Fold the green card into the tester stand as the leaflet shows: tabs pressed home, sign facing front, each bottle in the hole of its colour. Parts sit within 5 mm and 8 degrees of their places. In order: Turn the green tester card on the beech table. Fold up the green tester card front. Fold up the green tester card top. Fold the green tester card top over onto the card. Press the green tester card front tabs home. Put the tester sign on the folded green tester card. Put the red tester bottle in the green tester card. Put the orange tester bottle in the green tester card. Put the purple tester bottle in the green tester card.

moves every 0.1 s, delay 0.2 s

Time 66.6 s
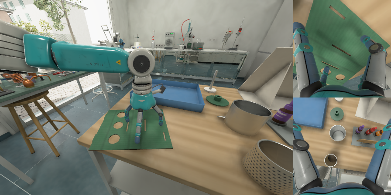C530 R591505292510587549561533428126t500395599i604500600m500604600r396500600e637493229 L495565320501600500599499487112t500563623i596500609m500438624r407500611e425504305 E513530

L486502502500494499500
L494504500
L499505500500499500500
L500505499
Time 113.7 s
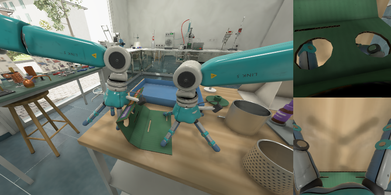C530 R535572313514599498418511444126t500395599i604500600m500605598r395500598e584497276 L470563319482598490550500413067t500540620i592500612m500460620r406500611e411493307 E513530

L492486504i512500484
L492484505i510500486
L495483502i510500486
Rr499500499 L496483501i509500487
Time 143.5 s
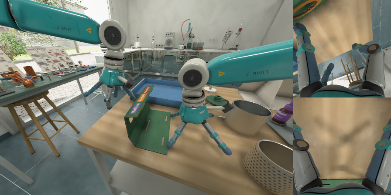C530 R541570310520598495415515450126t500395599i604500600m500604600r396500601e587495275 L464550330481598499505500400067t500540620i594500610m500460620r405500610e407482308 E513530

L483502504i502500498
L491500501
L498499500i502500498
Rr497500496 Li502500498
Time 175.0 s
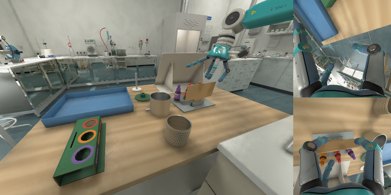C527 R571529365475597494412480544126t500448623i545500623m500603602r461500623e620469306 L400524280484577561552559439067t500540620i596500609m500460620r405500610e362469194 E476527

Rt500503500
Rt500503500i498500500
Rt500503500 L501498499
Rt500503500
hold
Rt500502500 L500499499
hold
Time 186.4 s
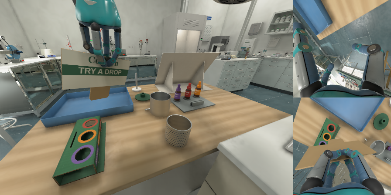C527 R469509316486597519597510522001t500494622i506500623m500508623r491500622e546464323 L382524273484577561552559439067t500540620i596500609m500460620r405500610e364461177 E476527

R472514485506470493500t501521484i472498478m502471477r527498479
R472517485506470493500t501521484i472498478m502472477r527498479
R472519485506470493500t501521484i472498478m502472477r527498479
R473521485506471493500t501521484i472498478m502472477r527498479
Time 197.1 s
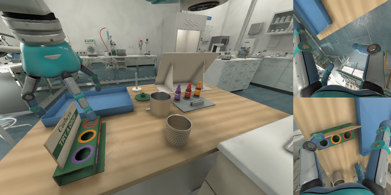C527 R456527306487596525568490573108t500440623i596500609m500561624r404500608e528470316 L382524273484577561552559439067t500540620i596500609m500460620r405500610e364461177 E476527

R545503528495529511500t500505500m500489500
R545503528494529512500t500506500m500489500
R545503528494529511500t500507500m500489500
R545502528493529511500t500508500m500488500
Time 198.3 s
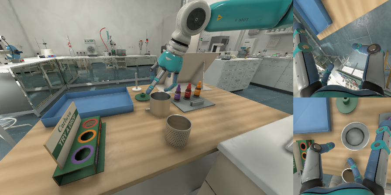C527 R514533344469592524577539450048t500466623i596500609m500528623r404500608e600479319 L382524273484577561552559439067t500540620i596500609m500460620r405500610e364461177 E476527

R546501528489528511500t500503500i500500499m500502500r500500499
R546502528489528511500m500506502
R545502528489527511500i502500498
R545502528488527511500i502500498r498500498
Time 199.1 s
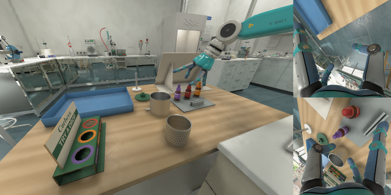C527 R556535371457587523493522403045t500470623i593500611m500529623r407500612e623476303 L382524273484577561552559439067t500540620i596500609m500460620r405500610e364461177 E476527

R533506524489521508500r498500498
R519513519492515506500r496500496
R507515513495509504500i502500498
R501509506i504500496
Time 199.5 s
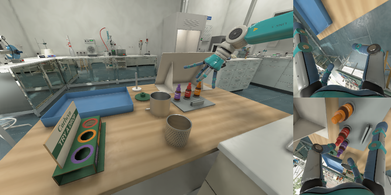C527 R569537381453585522464504407045t500470623i592500612m500529623r408500613e623477303 L382524273484577561552559439067t500540620i596500609m500460620r405500610e364461177 E476527

R500502501500501500500
hold
hold
hold
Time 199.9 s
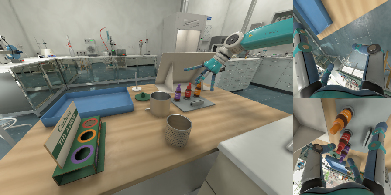C527 R570541384452585522459500409045t500470623i592500612m500529623r408500612e620481305 L382524273484577561552559439067t500540620i596500609m500460620r405500610e364461177 E476527

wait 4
R495505502
R491511503
R490513504
R491512503
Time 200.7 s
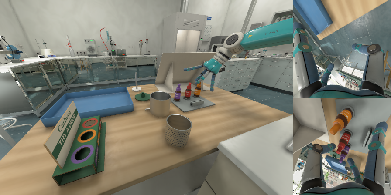C527 R569542384452585522459500409045t500470623i592500612m500529623r408500612e620481306 L382524273484577561552559439067t500540620i596500609m500460620r405500610e364461177 E476527

R492511502
R494510502
R494510502
R495509502
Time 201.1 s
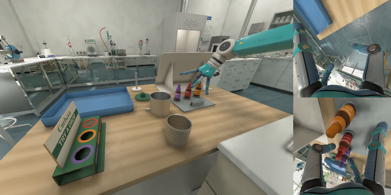C527 R565548386452585522459500409045t500470623i592500612m500529623r408500612e616486308 L382524273484577561552559439067t500540620i596500609m500460620r405500610e364461177 E476527

R496505501
R499500500
hold
Rt500504500m500496500
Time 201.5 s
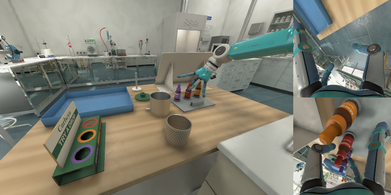C527 R563552387452585522459500409045t500470623i592500612m500529623r408500612e614488309 L382524273484577561552559439067t500540620i596500609m500460620r405500610e364461177 E476527

Rm500495500
Rt500505500m500495500
Rt500504500m500495500
Rt500504500m500495500
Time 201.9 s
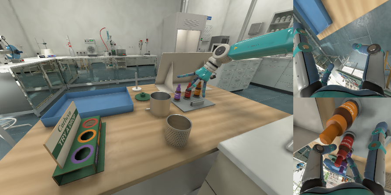C527 R563551387452585522459500409039t500474623i592500612m500526623r408500612e614488309 L382524273484577561552559439067t500540620i596500609m500460620r405500610e364461177 E476527

Rt500504500m500495500
Rt500504500m500495500
Rt500504500m500495500
Rt500504500m500495500
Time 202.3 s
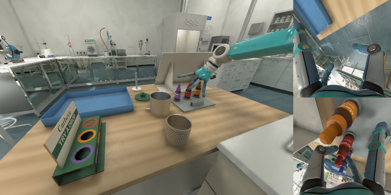C527 R563551387452585522459500409027t500479623i592500612m500520623r408500612e614488309 L382524273484577561552559439067t500540620i596500609m500460620r405500610e364461177 E476527

Rt500504500m500494500
Rt500505500m500499499
Rt500503499m500494497
Rt500506496i502500498m500488493r498500499
Rt500510494i499500501m500481490r501500501
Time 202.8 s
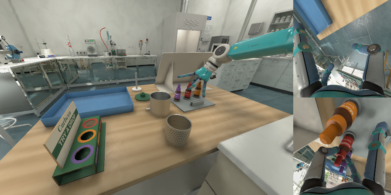C527 R563551387452585522459500409020t500483624i592500612m500517624r408500612e614488309 L382524273484577561552559439067t500540620i596500609m500460620r405500610e364461177 E476527

Ri497500503m500483491r504500503
Ri496500503m500484492r506500505
Ri496500503
Ri496500503r505500504
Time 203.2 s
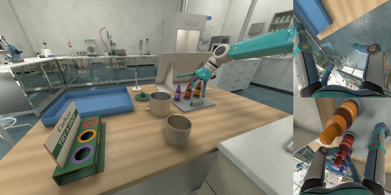C527 R563552387452585522459500409018t500483623i589500614m500515622r409500613e614488309 L382524273484577561552559439067t500540620i596500609m500460620r405500610e364461177 E476527

hold
R500497499
R500492500
R500485500
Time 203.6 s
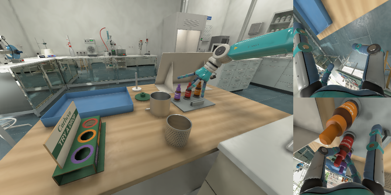C527 R563551387452585522459500409018t500483623i585500617m500515623r415500618e614488309 L382524273484577561552559439067t500540620i596500609m500460620r405500610e364461177 E476527

R500479499
R500474499
R498468498
R494463496500499500500
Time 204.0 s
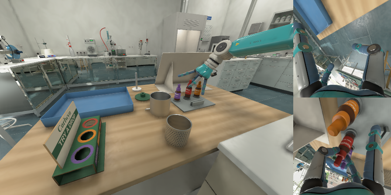C527 R563546387452585522459500409018t500483623i585500618m500515623r417500619e615485309 L382524273484577561552559439067t500540620i596500609m500460620r405500610e364461177 E476527

R488454493500498500500
R482447490500497500500
R479443488500497499500
R478442487499497499500
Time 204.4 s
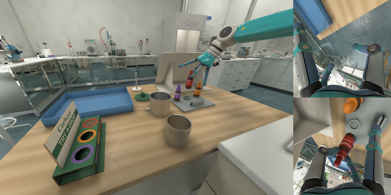C527 R560531385451585522460500408018t500483623i585500618m500515623r417500619e617478308 L382524273484577561552559439067t500540620i596500609m500460620r405500610e364461177 E476527

R475442485499496500500
R472444484500495500500
R467449481500495500500
R462455478500494500500
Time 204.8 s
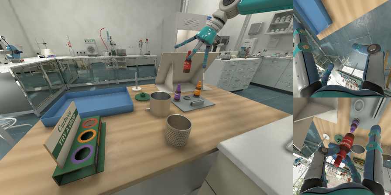C527 R550506379451585519464500407018t500483623i585500618m500515623r417500619e616468309 L382524273484577561552559439067t500540620i596500609m500460620r405500610e364461177 E476527

R457466476500493500500t500511494m500485493
R452477473500493500500
R448487471499493500500
R446494469499492500500
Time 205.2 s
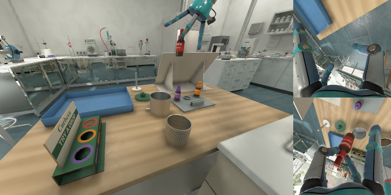C527 R534488370450585515473500404018t500484623i585500618m500515623r417500619e610462313 L382524273484577561552559439067t500540620i596500609m500460620r405500610e364461177 E476527

R445497468500491500500e471497514
R445497467500491500500
R445497467500491500500
R445498468500492501500
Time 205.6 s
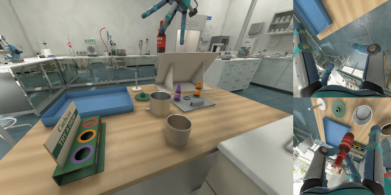C527 R508485355449586507486500401018t500484622i585500618m500516623r417500619e594461320 L382524273484577561552559439067t500540620i596500609m500460620r405500610e364461177 E476527

R446502469500492501500
R449508470500492501500
R453519472500493501500
R458531475500494501500
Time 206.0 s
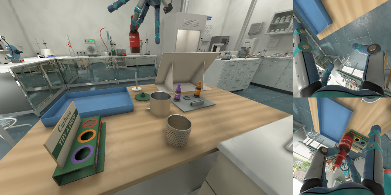C527 R487485343449586501497500400018t500484622i585500618m500516623r417500619e581461324 L382524273484577561552559439067t500540620i596500609m500460620r405500610e364461177 E476527

R464541478500494501500
R468547480500495501500
R473552483500496501500
R476555484500496501500t500510495m500484491
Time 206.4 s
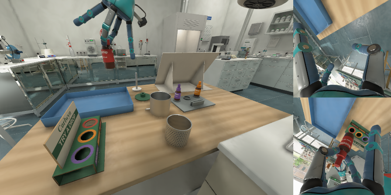C527 R466501331448585496508500400018t500484622i585500618m500516623r417500619e564470326 L382524273484577561552559439067t500540620i596500609m500460620r405500610e364461177 E476527

R478555486500496501500
R479552487500497501500
R481543488501498501500
R483534490
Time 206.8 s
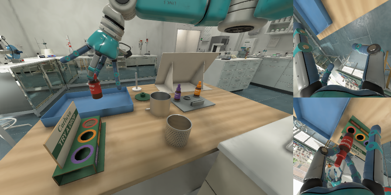C527 R455525324448585492514499401018t500484622i585500618m500515623r417500619e555484324 L382524273484577561552559439067t500540620i596500609m500460620r405500610e364461177 E476527

R485524493500499500500
R488515495
R493507497
R498501498
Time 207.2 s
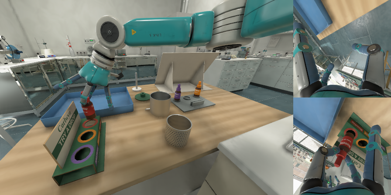C527 R448539321448585491516500401018t500484622i585500618m500515623r417500619e548490322 L382524273484577561552559439067t500540620i596500609m500460620r405500610e364461177 E476527

hold
hold
hold
hold
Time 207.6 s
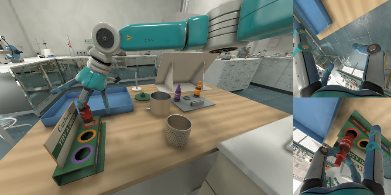C527 R447541320448585491516500401018t500484622i585500618m500515623r417500619e547491322 L382524273484577561552559439067t500540620i596500609m500460620r405500610e364461177 E476527

hold
hold
R502499499
R503500500
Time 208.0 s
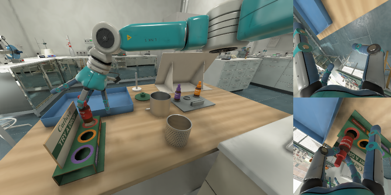C527 R447541320448585491516500401018t500484622i585500618m500515623r417500619e547491322 L382524273484577561552559439067t500540620i596500609m500460620r405500610e364461177 E476527

R504501500
R503501500
R502502499
R501504499
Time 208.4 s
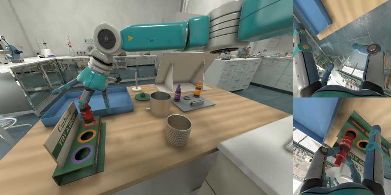C527 R448541320448585491516500401018t500484622i585500618m500515623r417500619e548491322 L382524273484577561552559439067t500540620i596500609m500460620r405500610e364461177 E476527

R500504499
R500504499
R500504499
R500504499
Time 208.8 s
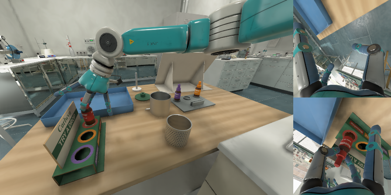C527 R448543320448585491516500401018t500484622i585500618m500515623r417500619e548492321 L382524273484577561552559439067t500540620i596500609m500460620r405500610e364461177 E476527

R500504499
R501504499
R501504499
R500504499
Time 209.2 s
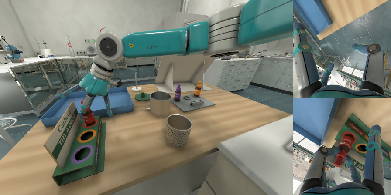C527 R448546320448585491516500401018t500484622i585500618m500515623r417500619e548493321 L382524273484577561552559439067t500540620i596500609m500460620r405500610e364461177 E476527

R500504499
R500504500
R500504500
R500504499
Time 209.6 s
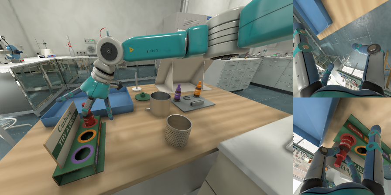C527 R448548320448585491516500401018t500484622i585500618m500515623r417500619e548495321 L382524273484577561552559439067t500540620i596500609m500460620r405500610e364461177 E476527

R501504499
R501503499
R501503499
R500504499
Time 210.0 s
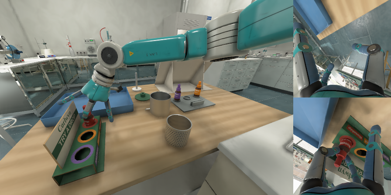C527 R448551320448585491516500401018t500484622i585500618m500515623r417500619e548496320 L382524273484577561552559439067t500540620i596500609m500460620r405500610e364461177 E476527

R500504499
R500504500
R500504500
R501498499
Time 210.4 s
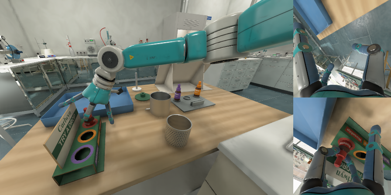C527 R448553320448585491516500401018t500484622i585500618m500515623r417500619e548497320 L382524273484577561552559439067t500540620i596500609m500460620r405500610e364461177 E476527

hold
hold
hold
hold
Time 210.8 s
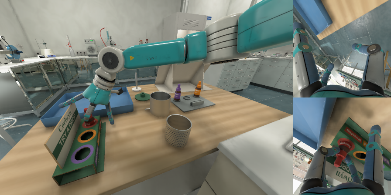C527 R448553320448585491516500401018t500484622i585500618m500515623r416500618e548498320 L382524273484577561552559439067t500540620i596500609m500460620r405500610e364461177 E476527

hold
Rt500508496m500487494r501500500
Rt500503499m500495498r499500500
Rt500499500m500501500
Rt500498500m500502500r499500499
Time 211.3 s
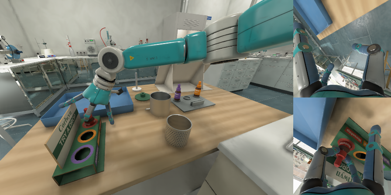C527 R448553320448585491516500401019t500483622i585500618m500516623r417500619e548497320 L382524273484577561552559439067t500540620i596500609m500460620r405500610e364461177 E476527

Rt500497500m500503500
Rt500496500m500504500r501500501
Rt500493500i505500496m500508500r494500496
Rr491500493
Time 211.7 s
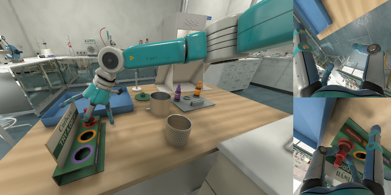C527 R448553320448585491516500401025t500480623i585500618m500519623r416500618e548497320 L382524273484577561552559439067t500540620i596500609m500460620r405500610e364461177 E476527

Ri509500493m500506500r494500496
Ri509500493m500503500
Rr493500494
R503494500t500499500i503500497
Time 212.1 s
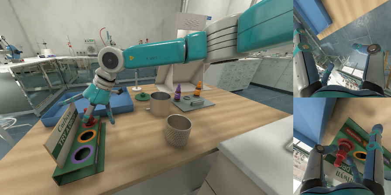C527 R448553320448585491516500401038t500474623i591500613m500526623r410500614e548497320 L382524273484577561552559439067t500540620i596500609m500460620r405500610e364461177 E476527

R507488501i503500497r495500496
R511481501
R515476501t500497501m500504500
R522472505500502500500
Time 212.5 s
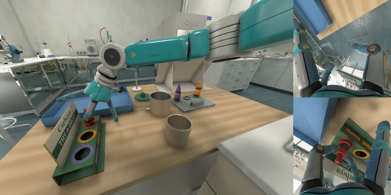C527 R450550321448585492516500401039t500474623i595500610m500526623r405500609e549496320 L382524273484577561552559439067t500540620i596500609m500460620r405500610e364461177 E476527

R530471510500503499500t500497500m500503500
R541473516500505499500
R550477522500507499500
R555481525500509499500
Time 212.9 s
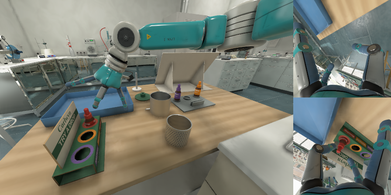C527 R461539324448585494512500401046t500470623i596500608m500530623r404500609e559490324 L382524273484577561552559439067t500540620i596500609m500460620r405500610e364461177 E476527

R557485526500509498500
R558488527500509498500
R559491528500509499500
R559494528500510500500e547486485
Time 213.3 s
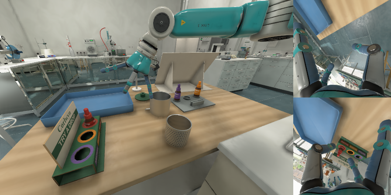C527 R485531336449586501499500400046t500470623i596500608m500530623r404500609e581484324 L382524273484577561552559439067t500540620i596500609m500460620r405500610e364461177 E476527

R559496527500510500500
R560497527500510499500
R559498528500510499500
R559499528500509500500
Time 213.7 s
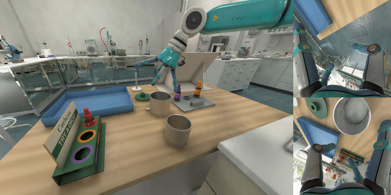C527 R510529348450586508484500401046t500470623i596500608m500530623r404500609e602478318 L382524273484577561552559439067t500540620i596500609m500460620r405500610e364461177 E476527

R559499527500509500500
R560499527500510500500
R559500527500510500500
R559501528501510500500
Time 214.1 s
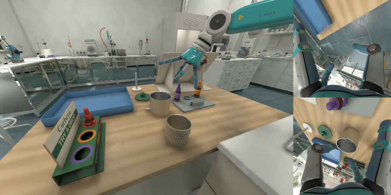C527 R539529363452586516468500405046t500470623i596500608m500530623r404500609e619473307 L382524273484577561552559439067t500540620i596500609m500460620r405500610e364461177 E476527

R559503528501510500500
R559504527500509501500
R559505527500509501500
R555508526501509501500
